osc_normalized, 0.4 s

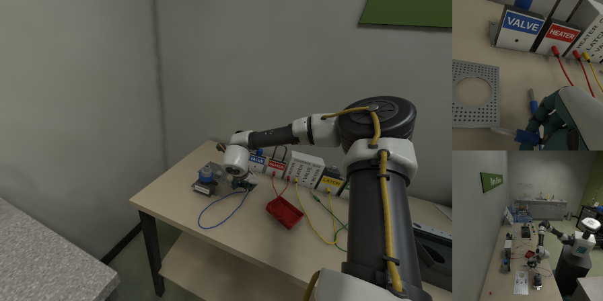R 442 -477 38, 19 0 -98, -11 -99 -2, 1, tips 18 36 105, 19 57 107, 7 45 63, -10 42 56, -22 42 51. Base. Head -43 20. Camera 155 -68 464, 61 -64 -47, -67 -73 12

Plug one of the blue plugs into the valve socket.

[0.144, -0.188, 0.218, 0.137, -0.089, -0.626, 1.00, 0.000, 0.000, 0.000, 0.000, 0.000, 0.000, 0.000, 0.000, 0.000, 0.000, 0.000, 0.000, 0.000, 0.000, 0.000, 0.000, 0.000, 0.000, 0.000, 0.000]
